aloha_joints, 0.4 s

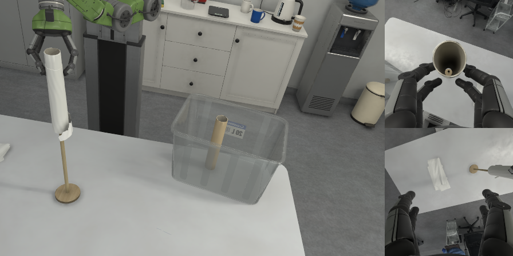R joints -2 60 54 4 106 164 32, 655 -179 533, 0 0 -100, 24 97 0, 126, tips 18 -74 147, 18 74 147, -18 74 147, -18 -74 147. L joints -24 20 58 54 108 133 -107, 653 49 457, 51 18 -84, 34 -94 0, 37, tips 19 26 146, 18 -27 147, -18 -22 146, -18 22 146. Torso joints 828. Camera 1392 401 908, -80 3 -60, -8 98 15
[-0.414, 0.347, 1.013, 0.934, 1.886, 2.326, -1.869, 0.29, 0.019, 0.026, 0.146, 0.018, -0.027, 0.147, -0.018, -0.022, 0.146, -0.018, 0.022, 0.146, -0.034, 1.056, 0.944, 0.066, 1.845, 2.860, 0.552, 1.00, 0.018, -0.074, 0.147, 0.018, 0.074, 0.147, -0.018, 0.074, 0.147, -0.018, -0.074, 0.147, 0.828]

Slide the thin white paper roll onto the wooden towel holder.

[-0.410, 0.266, 0.871, 1.043, 2.018, 2.140, -1.706, 0.18, 0.019, 0.023, 0.146, 0.018, -0.022, 0.146, -0.018, -0.020, 0.146, -0.018, 0.022, 0.146, -0.034, 1.055, 0.944, 0.066, 1.845, 2.860, 0.552, 1.00, 0.018, -0.074, 0.147, 0.018, 0.074, 0.147, -0.018, 0.074, 0.147, -0.018, -0.074, 0.147, 0.828]
